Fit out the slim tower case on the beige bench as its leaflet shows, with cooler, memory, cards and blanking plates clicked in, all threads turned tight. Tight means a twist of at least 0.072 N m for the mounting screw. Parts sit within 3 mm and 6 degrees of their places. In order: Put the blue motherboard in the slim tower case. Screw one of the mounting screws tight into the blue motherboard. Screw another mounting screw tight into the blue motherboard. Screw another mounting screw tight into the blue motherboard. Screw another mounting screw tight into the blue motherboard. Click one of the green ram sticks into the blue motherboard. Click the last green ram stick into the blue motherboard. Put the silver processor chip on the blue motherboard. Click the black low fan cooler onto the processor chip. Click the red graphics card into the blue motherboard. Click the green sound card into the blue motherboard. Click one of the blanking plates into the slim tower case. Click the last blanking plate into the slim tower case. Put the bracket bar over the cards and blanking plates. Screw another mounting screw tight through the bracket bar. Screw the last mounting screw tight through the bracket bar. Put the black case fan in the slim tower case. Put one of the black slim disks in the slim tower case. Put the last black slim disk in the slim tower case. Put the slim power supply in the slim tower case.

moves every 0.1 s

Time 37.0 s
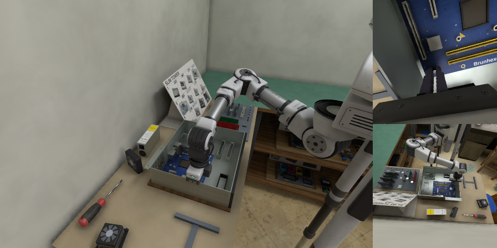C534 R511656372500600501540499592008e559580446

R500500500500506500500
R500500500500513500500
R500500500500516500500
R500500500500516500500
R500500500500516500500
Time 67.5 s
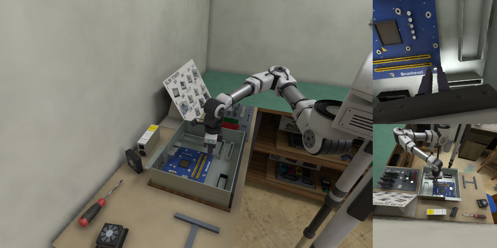C534 R527651414501600500525500597013e602581463

R503453503500500500506e510482497
R510455512
R519463523
R527477534500501500500
R531490540500502500500
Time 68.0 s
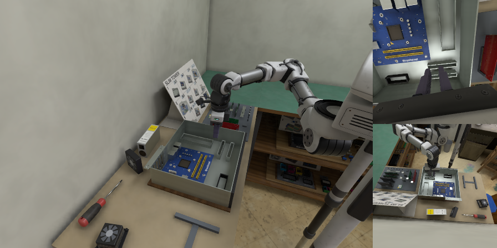C534 R534630423500600500526500597019e616574461

R534498542
R534500542500501499500
R534500542501502499500
R534501542
R534501543500502500500
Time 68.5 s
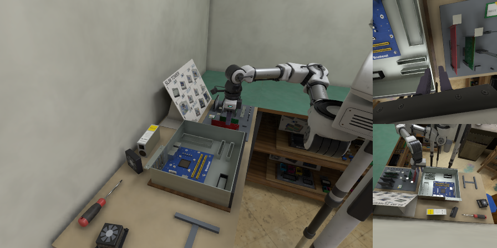C534 R551630445500600500528500596019e640579458

R534500543
R533500542500501500500e530512488
R533500542501502500500
R534500542
R534500542
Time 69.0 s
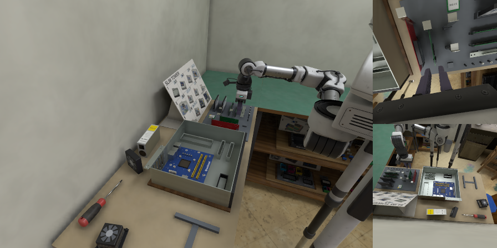C534 R569630468500600499531501595019e656584451

R534500542500502499500
R534500542
R534500542501502500500
R533501542
R531505539500501500500
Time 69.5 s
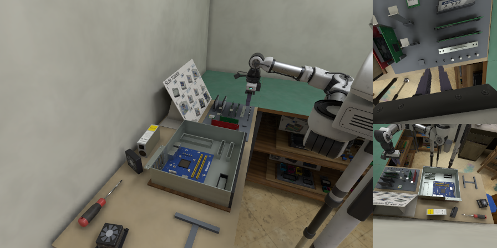C534 R586630490500600500534500594019e664586447

R527512534500501499500
R518523523
R509532511501501500500
R503533504
R501528501
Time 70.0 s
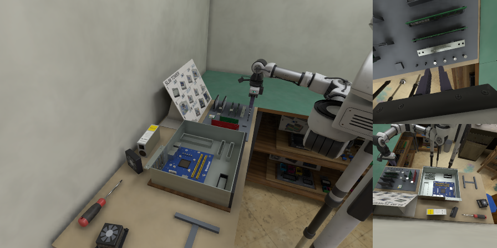C534 R594642501500600499535501594019e665592447

R500516500
hold
R499500500
hold
hold
hold
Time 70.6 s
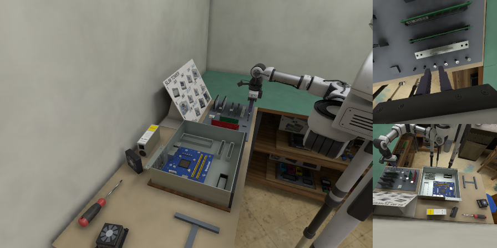C534 R594647501500600500535500594019e665594447

R501506500
R501511500
R500513500
R500511500
R500510499
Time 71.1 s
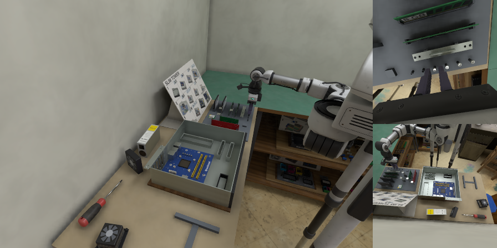C534 R594652501500600500535500594019e666596447

R500508500
R500505500
hold
hold
R500500500500500500481
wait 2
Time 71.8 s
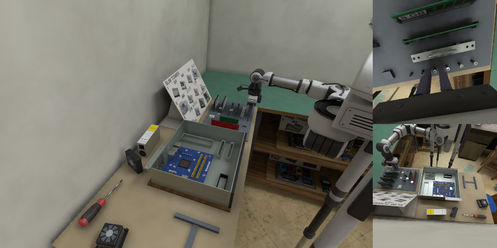C534 R594654501500600500535500594019e666598447

hold
hold
hold
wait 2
R500487500e500497502
R500472500
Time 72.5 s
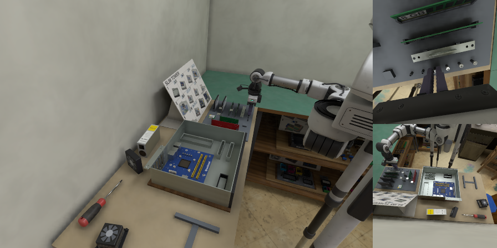C534 R594652501500600500535500594008e666597447

R498458499
R495452496
R484456487
R472466477
R462481470
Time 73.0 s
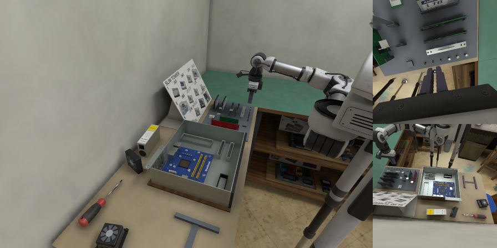C534 R588630496500600500535500594008e663586448

R458493467
R456500465
R455500465
R455500465
R456500465
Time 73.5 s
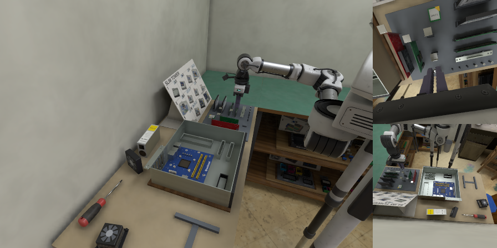C534 R565629477501600500535500594008e651582454

R456500465e466499515
R456500465e464498514
R455500465
R456500465
R456500465
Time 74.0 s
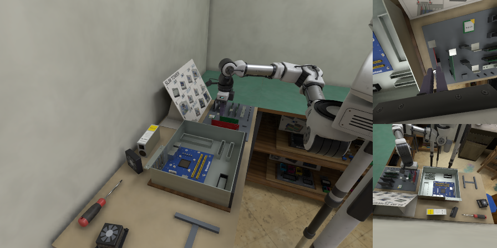C534 R543629458501600500535500594008e632580460

R456500465
R456500465
R456500465
R456500465
R456501465
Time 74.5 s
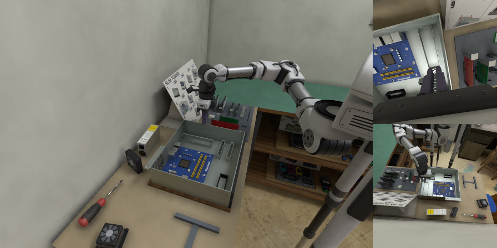C534 R520629439501600500535499594008e606576462

R456504466
R459508468e453505494
R469519475
R480530484
R490536493
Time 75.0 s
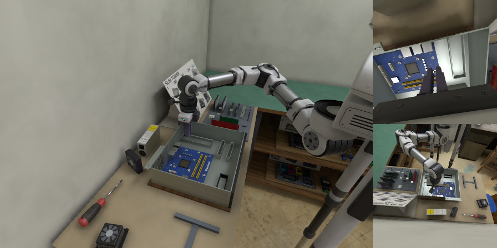C534 R502636424501600500535499594008e585579459

R496537498
R499535500
R500530500
R500518499
hold
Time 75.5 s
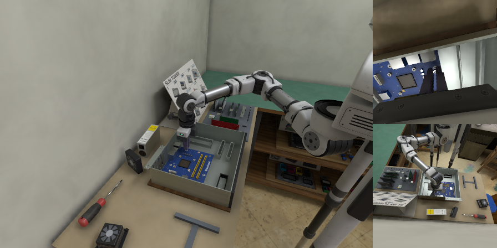C534 R501652424501600500535500594008e583586459

hold
hold
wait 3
R501504501
R501507502499499500500
R500508502
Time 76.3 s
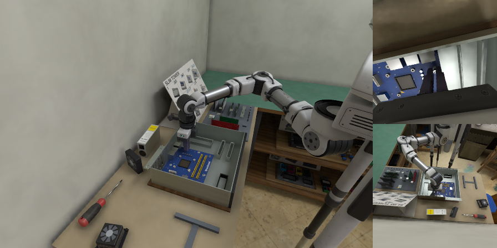C534 R501654424500600500535500594008e584587460

R500506501
R500504500
hold
hold
R500501500500500499510
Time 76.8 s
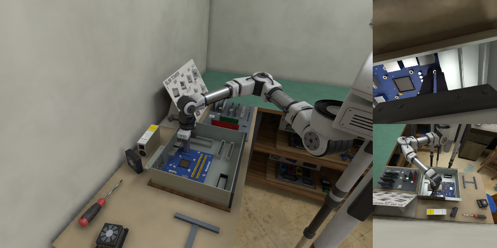C534 R501655424500600499534500594008e584588460

R500501500500500499504
hold
hold
hold
hold
R497500499
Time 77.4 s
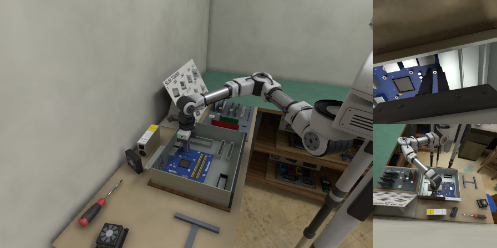C534 R501656424501600499534500594012e583588460

R491500498
R495500497
R506499493500500501500
R514499494
R512499501
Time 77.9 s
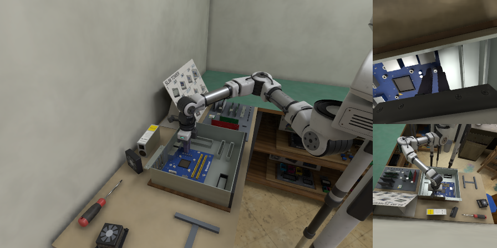C534 R502656423501600500535499594012e584588460

R502500508
R489501511
R485501507
R488500499
R498500492
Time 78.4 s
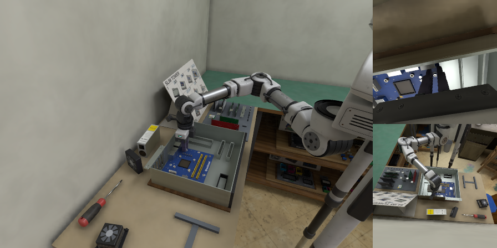C534 R499656425501600499534500594012e582588459

R511500489
R516500493
R512499502
R502499509
R490500511
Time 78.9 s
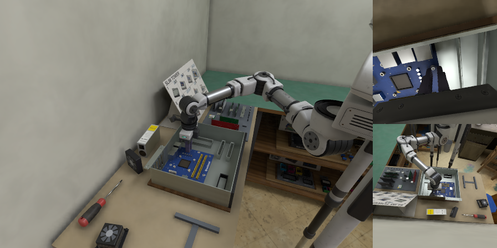C534 R503655424501600499534501594013e585588460

R484500507
R487501499
R498501492
R511500489
R516499493
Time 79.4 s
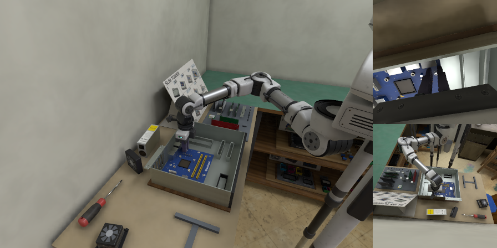C534 R501656424501600500535500594013e582587459

R513499502
R502500509
R489501511
R484501507
R488500499
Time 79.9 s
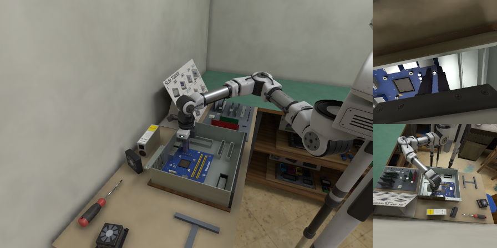C534 R501655425501600499534501594013e583588459

R498500492
R511500490
R516500493
R512499502e512504504
R501499509e505504502
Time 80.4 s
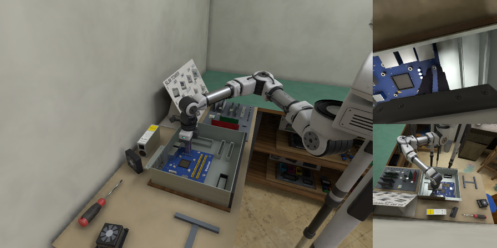C534 R504655423501600500534500594012e585588460

R489501511
R485501507
R488501499
R498500492
R511500490
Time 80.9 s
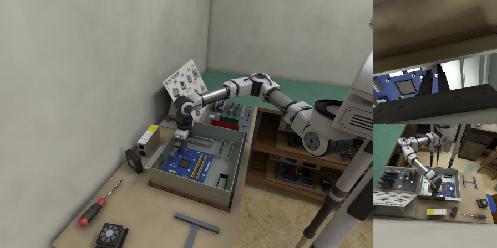C534 R499656424501600500535500594013e581588459

R516499493
R512499502
R501500508
R489501511
R488501508
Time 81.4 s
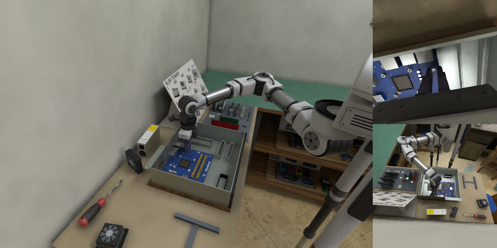C534 R501655425501600499534501594013e584588460

R497500501
R504500496
hold
hold
hold
